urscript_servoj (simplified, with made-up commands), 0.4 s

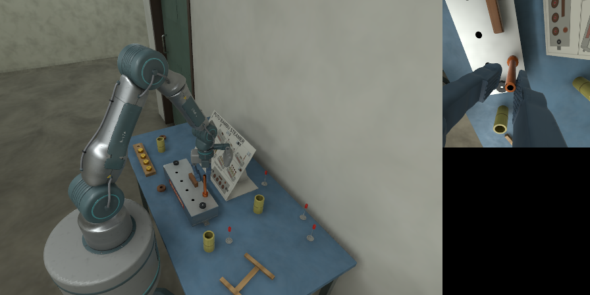R joints -17 27 123 0 29 135, 456 127 181, 1 0 -100, 89 -46 1, 23. Torso joints 271. Base. Camera 87 -681 1009, 39 70 -60, 88 -47 1
servoj([-0.2919, 0.4792, 2.1526, -0.0080, 0.5009, 2.3482])
rq_move(191)
set_torso([0.271])
set_base([0.000, 0.000, 0.0000])

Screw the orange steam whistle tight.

servoj([-0.3156, 0.3771, 2.1345, -0.0027, 0.6239, 2.3513])
rq_move(131)
set_base([0.000, 0.000, -0.0001])
